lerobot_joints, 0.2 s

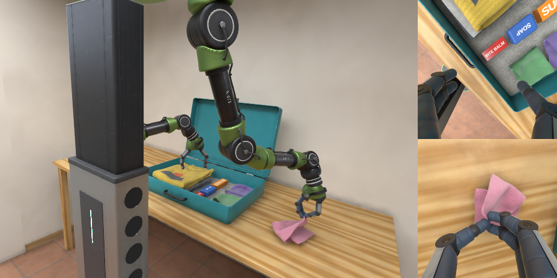R joints 31 13 71 -28 -72 -110, 470 -486 123, 1 17 -98, 9 98 17, 0, tips 0 -5 141, 12 8 144, -12 5 144. L joints -23 -14 116 14 -64 159, 399 59 225, 0 0 -100, 73 -68 0, 99, tips 0 59 146, 12 -57 146, -12 -57 146. Torso joints 827. Base. Camera -518 -640 636, 81 54 -23, 57 -82 6
{"right_j1.pos": 30.9, "right_j2.pos": 12.9, "right_j3.pos": 70.6, "right_j4.pos": -28.3, "right_j5.pos": -71.7, "right_j6.pos": -109.8, "right_grip.pos": 0, "right_thumb_x.pos": 0.0, "right_thumb_y.pos": -4.8, "right_thumb_z.pos": 140.6, "right_index_x.pos": 11.5, "right_index_y.pos": 7.9, "right_index_z.pos": 143.9, "right_middle_x.pos": -11.5, "right_middle_y.pos": 5.4, "right_middle_z.pos": 143.9, "left_j1.pos": -23.2, "left_j2.pos": -14.2, "left_j3.pos": 115.8, "left_j4.pos": 13.8, "left_j5.pos": -63.7, "left_j6.pos": 158.6, "left_grip.pos": 79, "left_thumb_x.pos": 0.0, "left_thumb_y.pos": 59.1, "left_thumb_z.pos": 145.6, "left_index_x.pos": 11.5, "left_index_y.pos": -57.5, "left_index_z.pos": 146.4, "left_middle_x.pos": -11.5, "left_middle_y.pos": -57.4, "left_middle_z.pos": 146.4, "t1.pos": 827.5, "forward.pos": 0.0, "left.pos": 0.0, "turn_left.pos": 0.0}

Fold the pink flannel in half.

{"right_j1.pos": 30.5, "right_j2.pos": 12.4, "right_j3.pos": 71.2, "right_j4.pos": -28.3, "right_j5.pos": -72.1, "right_j6.pos": -109.5, "right_grip.pos": 0, "right_thumb_x.pos": 0.0, "right_thumb_y.pos": 15.1, "right_thumb_z.pos": 128.5, "right_index_x.pos": 11.5, "right_index_y.pos": -9.8, "right_index_z.pos": 135.6, "right_middle_x.pos": -11.5, "right_middle_y.pos": -11.0, "right_middle_z.pos": 135.4, "left_j1.pos": -22.5, "left_j2.pos": -14.5, "left_j3.pos": 116.0, "left_j4.pos": 14.2, "left_j5.pos": -63.7, "left_j6.pos": 157.8, "left_grip.pos": 79, "left_thumb_x.pos": 0.0, "left_thumb_y.pos": 59.3, "left_thumb_z.pos": 145.6, "left_index_x.pos": 11.5, "left_index_y.pos": -57.8, "left_index_z.pos": 146.3, "left_middle_x.pos": -11.5, "left_middle_y.pos": -57.8, "left_middle_z.pos": 146.4, "t1.pos": 827.5, "forward.pos": 0.0, "left.pos": -3.3, "turn_left.pos": 0.0}
